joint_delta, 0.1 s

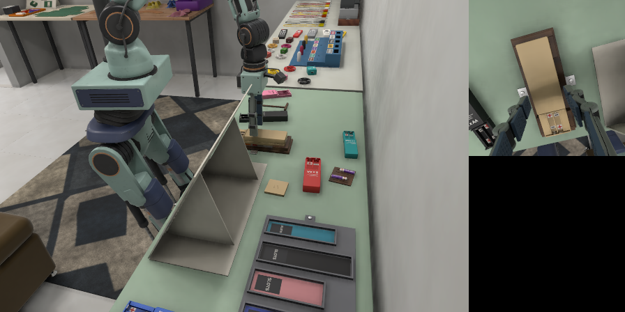R joints -18 36 -24 127 38 23 -27, 406 -21 74, 0 0 -100, -17 -99 0, 60. Torso joints 417. Base. Camera 472 -951 588, -13 82 -56, 99 11 -6

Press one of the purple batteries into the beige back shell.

R495497477474480534516500 B500500500
